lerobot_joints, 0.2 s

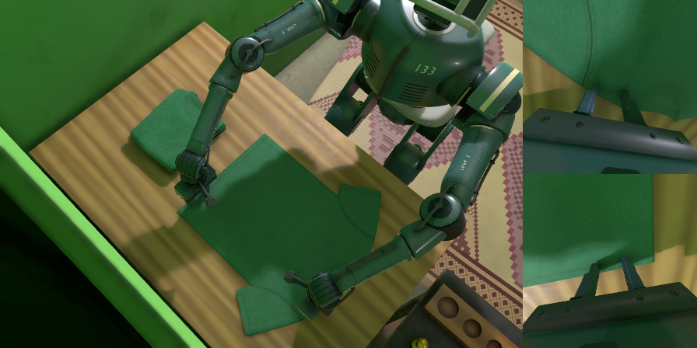R joints 88 16 -123 41 -64 68 -70, 619 -217 21, -1 1 -100, 100 0 -1, 41. L joints 87 17 -118 41 111 -69 -70, 620 221 20, -1 -1 -100, -100 1 1, 41. Torso joints 361. Base. Camera 888 238 1304, -31 -27 -91, -69 72 3
{"right_j1.pos": 88.1, "right_j2.pos": 16.2, "right_j3.pos": -122.5, "right_j4.pos": 41.1, "right_j5.pos": -64.3, "right_j6.pos": 67.9, "right_j7.pos": -69.6, "right_grip.pos": 37, "left_j1.pos": 86.7, "left_j2.pos": 17.2, "left_j3.pos": -118.3, "left_j4.pos": 41.0, "left_j5.pos": 111.3, "left_j6.pos": -69.0, "left_j7.pos": -69.8, "left_grip.pos": 37, "t1.pos": 361.4, "forward.pos": 0.0, "left.pos": 0.0, "turn_left.pos": 0.0}

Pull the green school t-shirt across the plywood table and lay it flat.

{"right_j1.pos": 87.4, "right_j2.pos": 16.1, "right_j3.pos": -122.5, "right_j4.pos": 40.6, "right_j5.pos": -64.5, "right_j6.pos": 67.4, "right_j7.pos": -69.9, "right_grip.pos": 37, "left_j1.pos": 85.9, "left_j2.pos": 16.9, "left_j3.pos": -118.1, "left_j4.pos": 40.3, "left_j5.pos": 111.1, "left_j6.pos": -68.7, "left_j7.pos": -70.0, "left_grip.pos": 37, "t1.pos": 361.4, "forward.pos": 0.0, "left.pos": 0.0, "turn_left.pos": 0.0}
